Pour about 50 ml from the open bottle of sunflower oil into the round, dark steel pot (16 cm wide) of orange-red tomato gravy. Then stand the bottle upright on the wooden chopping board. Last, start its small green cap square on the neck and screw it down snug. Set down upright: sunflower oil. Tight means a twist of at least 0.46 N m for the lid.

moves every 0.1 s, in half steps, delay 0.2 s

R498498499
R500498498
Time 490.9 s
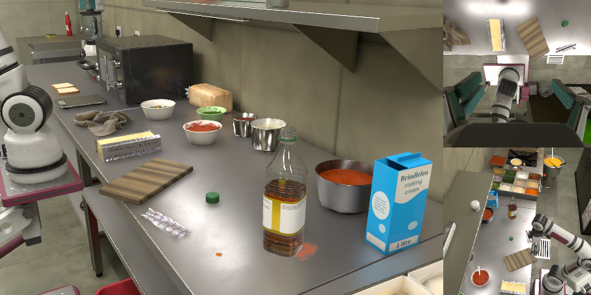C520 R412513555499600500550500413120e333483540

R506500499
R516504500501502498500
R527510501503504495500
R538516503504504493500
R550520502506506490500
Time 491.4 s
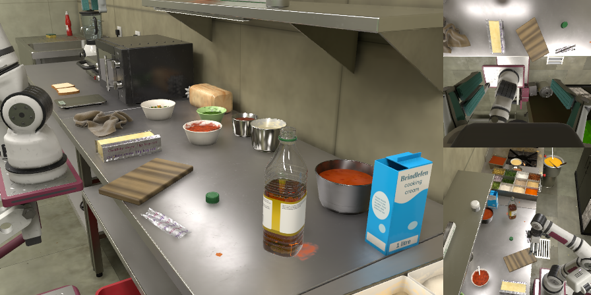C520 R416514556501600501549500413120e334483540

R560524501505508488500
R569528503507508486500
R577534501509510485500
R588540498508512483500
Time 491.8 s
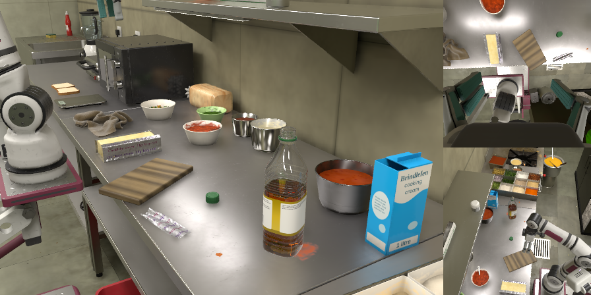C520 R428520556508600505544500410120e339481541

R592542495508514482500
R597546492509516479500
R604550486509516477500
R602552480509518477500
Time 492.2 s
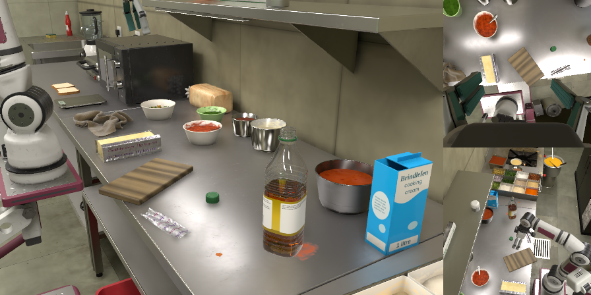C520 R451532556523597510533502406120e349480542

R607556473508522475500
R603556468508522473500
R601558460508524473500
R599560450505526472500
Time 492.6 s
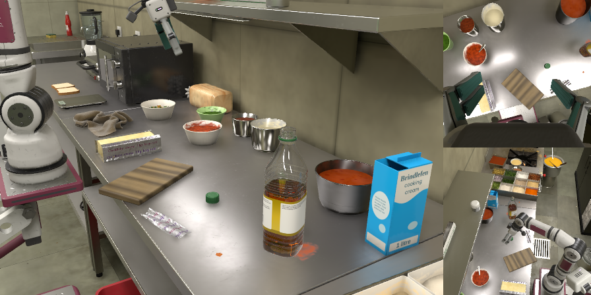C520 R474545550541591510518503402120e361479543

R593560443505526472500
R585558435503528470500
R575556429501528471500
R565556424499528471500
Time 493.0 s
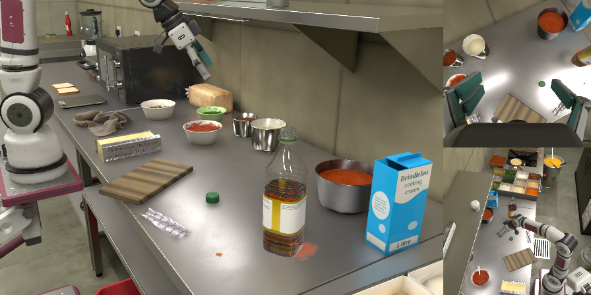C520 R494558538559581503499504400120e374480543

R555556416497530472500
R544552412497530472500
R534546413496528474500
R522544410492528475500
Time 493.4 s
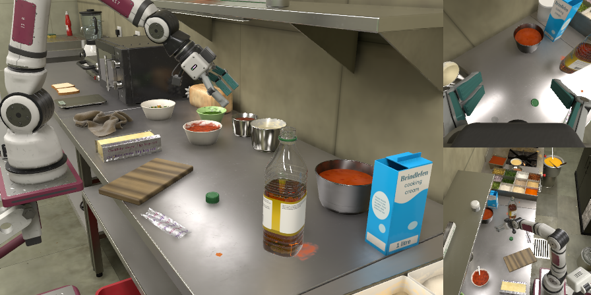C520 R506571520572568488478505403120e387482542

R513540414492526475500
R504536417490524478500
R496528420489522480500
R490526428489522480500
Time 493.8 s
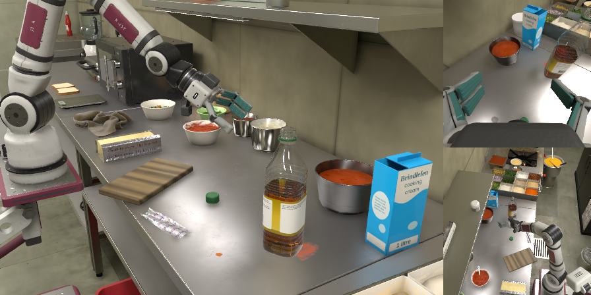C520 R509579504578556472463504407120e398486538

R485524432489520482500
R482518438488518485500
R480512445488516486500
R480510454489514488500
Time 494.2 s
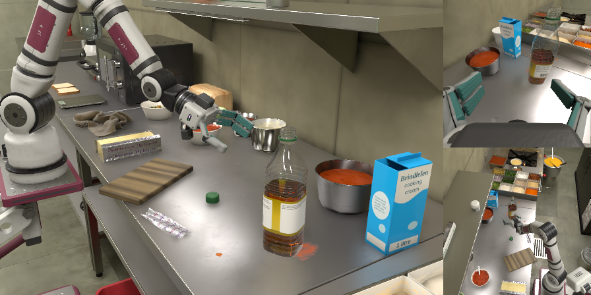C520 R506585487579541455449502414120e407490536

R479508460491512490500
R482504470492510492500
R483502475492508492500
R487502483
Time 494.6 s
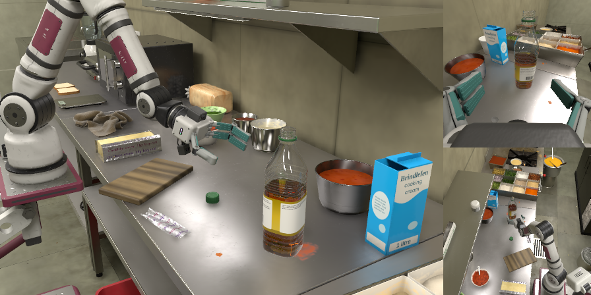C520 R503587480578533446443501418120e412493534

R491500488497504497500
R494496493
hold
hold
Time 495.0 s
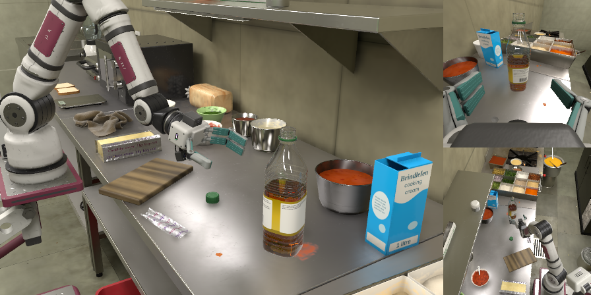C520 R501588477577530443441500420120e414494533

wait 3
R496494501
R496492501
hold
R498496499
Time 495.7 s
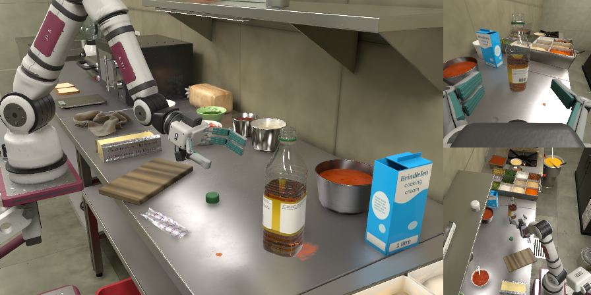C520 R501587477577530443441500420120e413494534

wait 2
R501498498
R508502492500498500500
R520510481500496500500
R529516470500492500500
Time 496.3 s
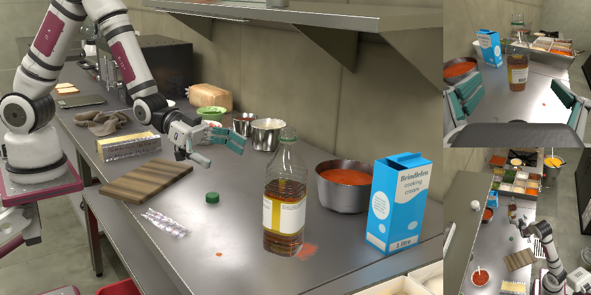C520 R502588476577530444441500419120e414495533

R540522461500490498500
R547526457500490498500
R551528456500490500500
R551526456500490500500
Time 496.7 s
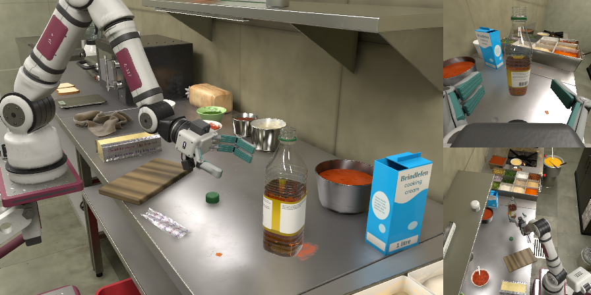C520 R511593469581529448446500416120e422501526

R548520461500492500500
R543516466
R542514471500498500500
R539512476
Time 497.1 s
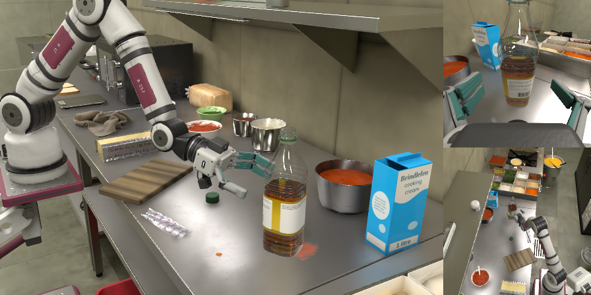C520 R522599460583529453451500413120e429510519

R536510479
R530506482
R523504486
R515500492
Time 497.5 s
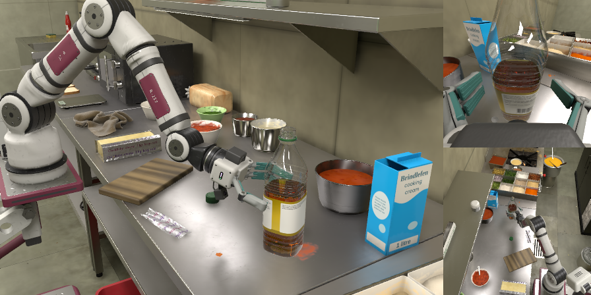C520 R530602455583529453451500413120e434516516

R505498497
hold
hold
R498496500500500500460
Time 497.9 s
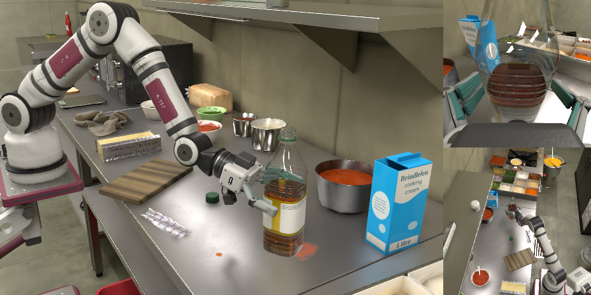C520 R533603453583529453451500413120e435518515

R498496500500500500460
R498496500500500500460
R498496500500500500461
hold
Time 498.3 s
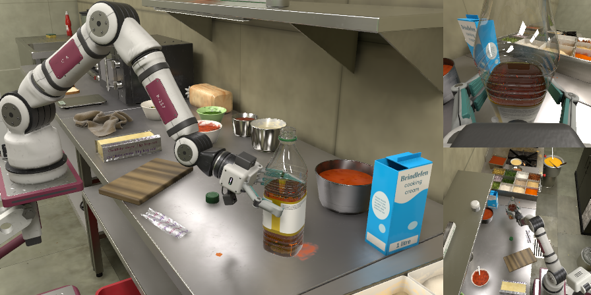C520 R533603453583529453451500413077e435518515

R496496501
hold
R496490501
R496482501500500500492
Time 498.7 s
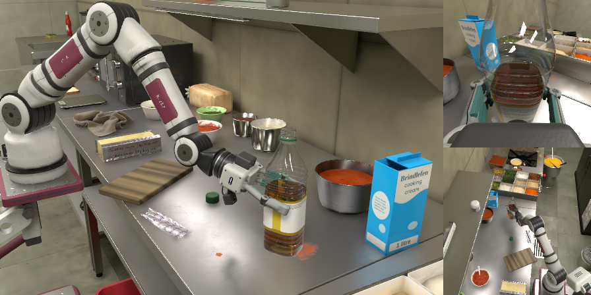C520 R533603453583529453451500413070e435518515

R495464503
R493444504500500498504
R493444504
R494458501
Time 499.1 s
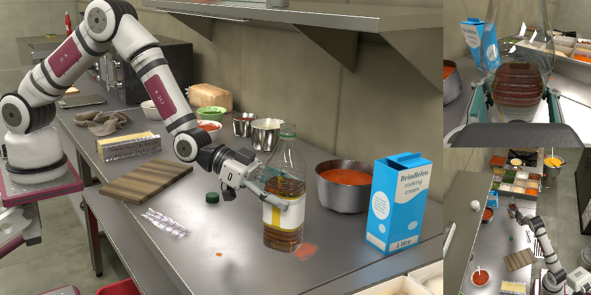C520 R532597454583530453451500413069e432514516

R496476501
hold
R498492500
hold
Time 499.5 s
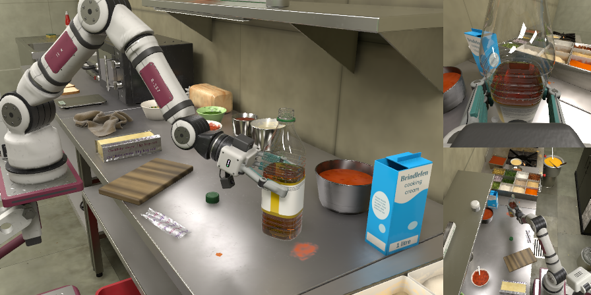C520 R532593454583529453451500413070e430511517

hold
R496492501
hold
R496490501
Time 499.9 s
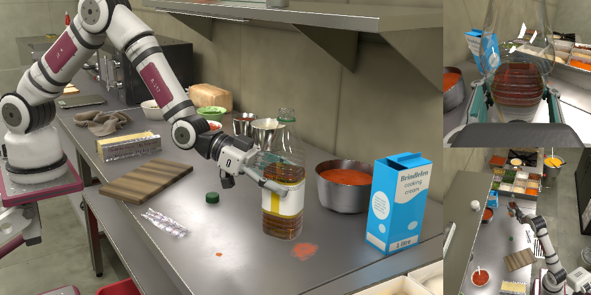C520 R532593454583529453451500413070e430511517

hold
R496492501
hold
hold
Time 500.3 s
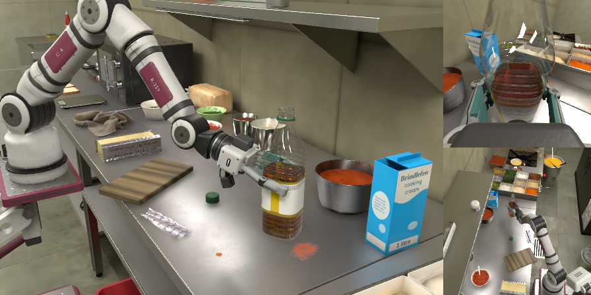C520 R532593454583529453451500413070e430511517

R503492503496500501500
R510492508491500504500
R524492513485500508500
R535490518480502511500
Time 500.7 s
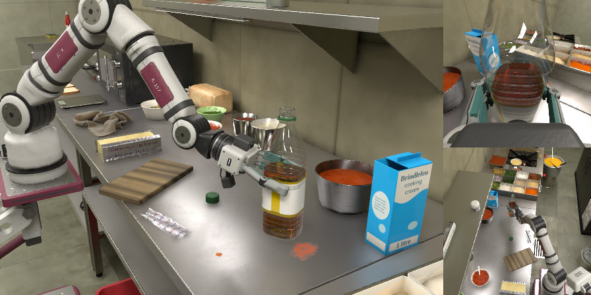C520 R534593455583529452451495413070e431512519

R545490522475502515500
R550490526471502516500
R554490525469502516500
R554490525468502519500
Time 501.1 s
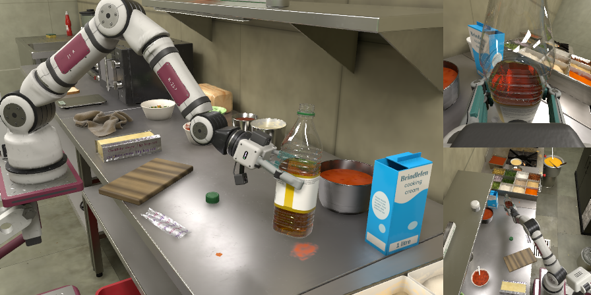C520 R544592459579528445452473417070e439518530

R552490524468502519500
R550490525469502516500
R541494523469500516500
R530498519467500517500
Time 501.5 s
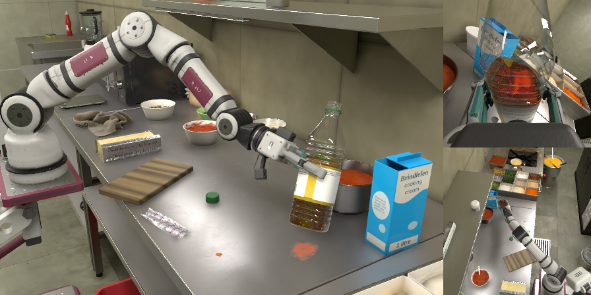C520 R556592464574525438456448426070e449531547

R515502511468500519500
R508508508468500519500
R500508502468500519500
R499510502467500517500
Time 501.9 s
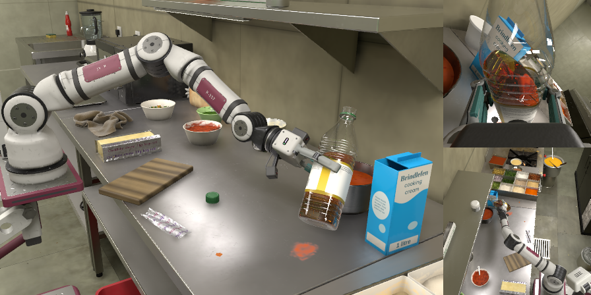C520 R560594466572521434464429439070e454546559

R496506501467502517500
R496508501468502519500
R496504501468500519500
R495502497470500518500
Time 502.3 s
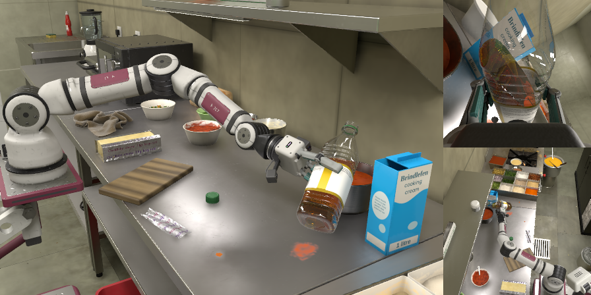C520 R560597466569513429476411460070e456562568

R495498497471500516500
R496496499473500515500
R496488499478500512500
R496484499484500508500
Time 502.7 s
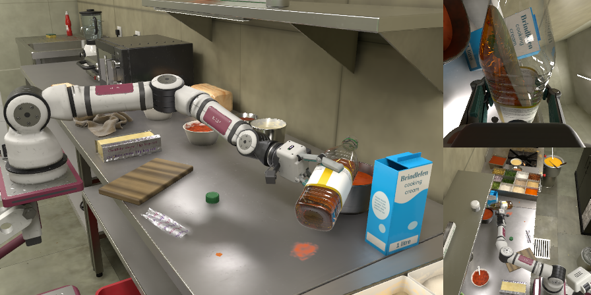C520 R560598466568508427487404477070e456576571

R495480497487500507500
R495478497489500507500
R495478497489500505500
R495482497491500504500
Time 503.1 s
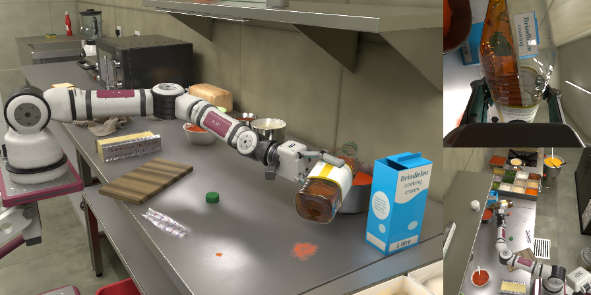C520 R559596466568504426492401487070e456580572

R496486499493500504500
R498488499
R498492500
hold
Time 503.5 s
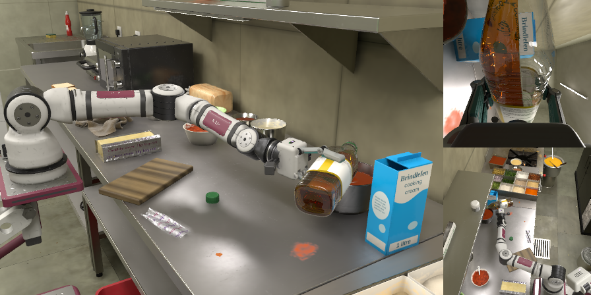C520 R559594465568502426495400492070e456581572

hold
hold
hold
hold
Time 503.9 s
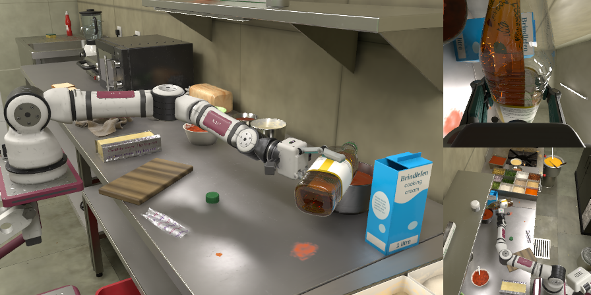C520 R559594465568502426495400492070e456581572

hold
hold
hold
hold
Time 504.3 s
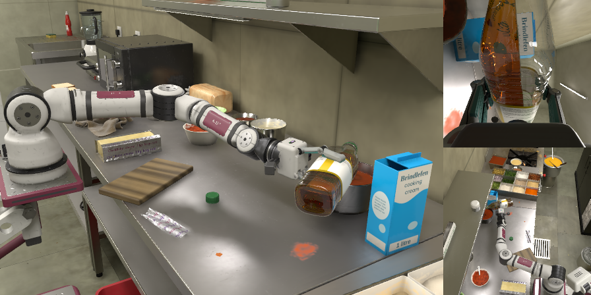C520 R559594465568502426495400492070e456581572

hold
hold
hold
hold
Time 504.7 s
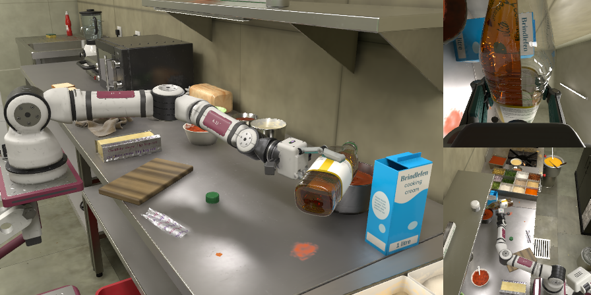C520 R559594465568502426495400492070e456581572

hold
hold
hold
hold
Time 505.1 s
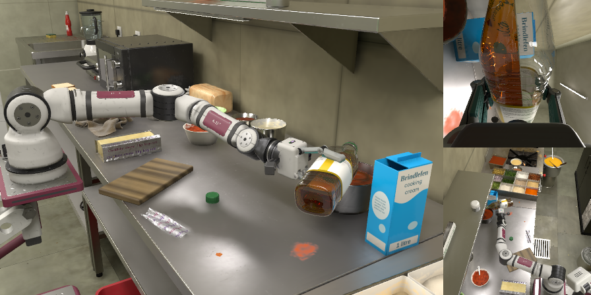C520 R559594465568502426495400492070e456581572

hold
hold
hold
hold
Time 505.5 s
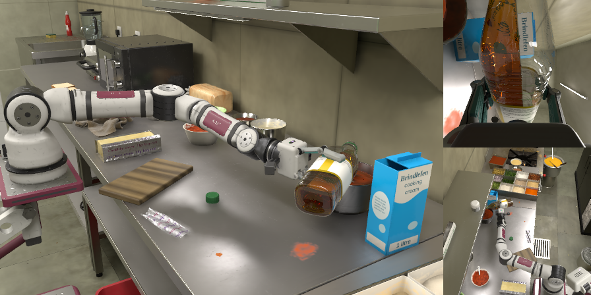C520 R559594465568502426495400492070e456581572

hold
hold
hold
hold
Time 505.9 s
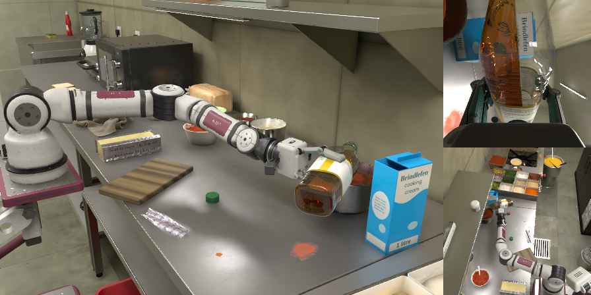C520 R559594465568502426495400492070e456581572

hold
hold
R498498500503500497500
R499506502509500494500
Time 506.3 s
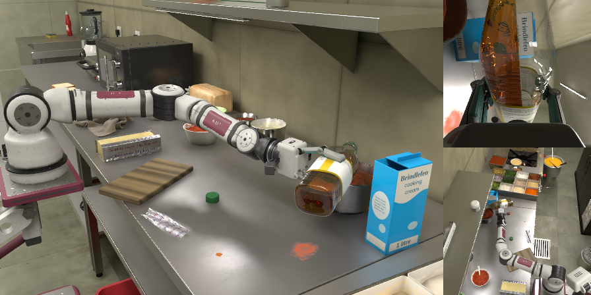C520 R559594465568502426495400492070e456581572

R501518504518502489500
R501526506527502485500
R501518504530500482500
R499502502530500482500
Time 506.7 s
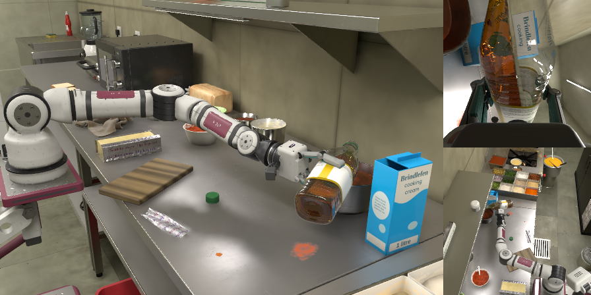C520 R560599466567507426487403478070e456580572

R496484499530500482500
R496474499532500481500
R495466497532500481500
R496466499530500482500
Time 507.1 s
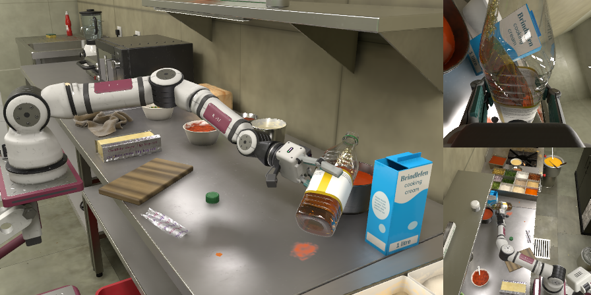C520 R560598466569516429471417453070e456563567

R490466501529500482500
R481470507527502483500
R460476521520506482500
R441482536514512484500
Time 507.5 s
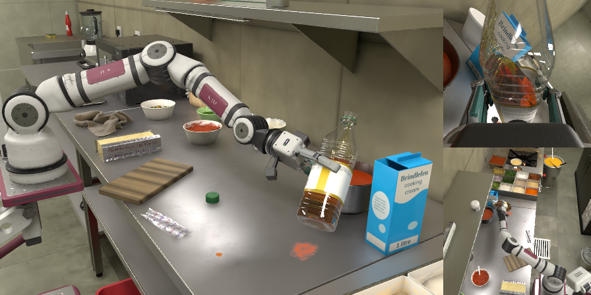C520 R558593467571521433461432438070e453545561

R423486546511516487500
R413486549509518487500e463468580
R410486550509520485500e462476578
R411490549507520486500
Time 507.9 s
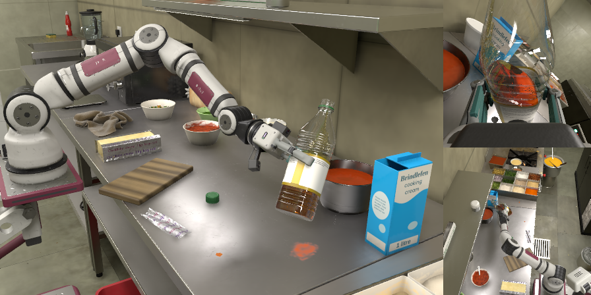C520 R543591476566521428448444436070e446535573

R410490552507520486500
R411488549507520488500
R410488550507520488500
R410488550507520486500
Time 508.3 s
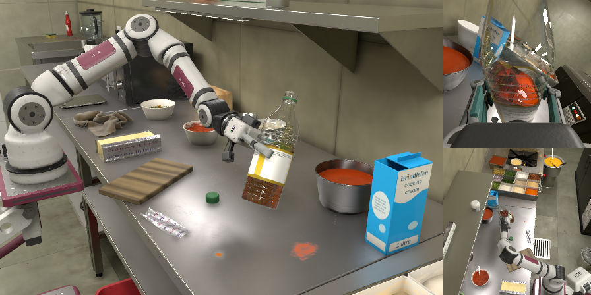C520 R522590489556520420433455441070e436531588

R410490550507520486500
R411490549507520486500
R410490550509520485500
R410490550509520485500
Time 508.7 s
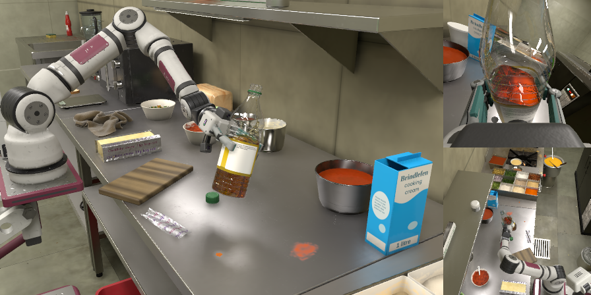C520 R503589500547520414421466449070e424526600

R410490550507520488500
R412490551507520488500
R411490549509520485500
R411490549509520485500
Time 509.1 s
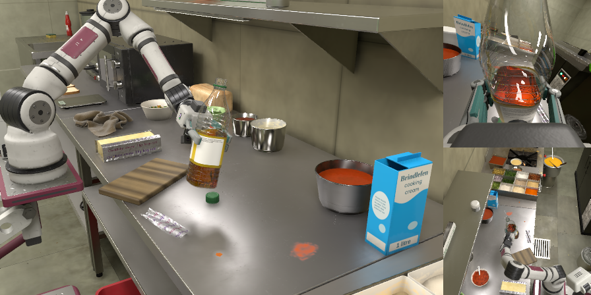C520 R486588510538522410413476457070e410517605

R411490549507520486500
R412492551507520488500e438470508
R412492551509520487500e437472504
R412492551509520485500
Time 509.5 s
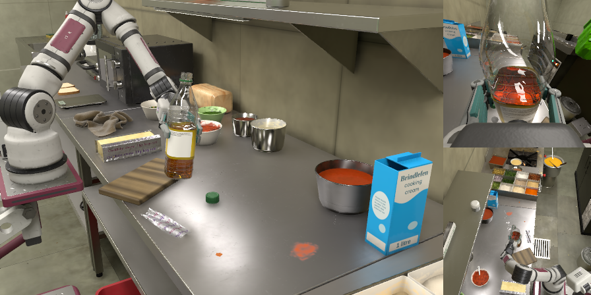C520 R468587521528525407406488469070e397509606

R419500545507516488500
R426508542506514490500
R444522531502510493500
R459534525
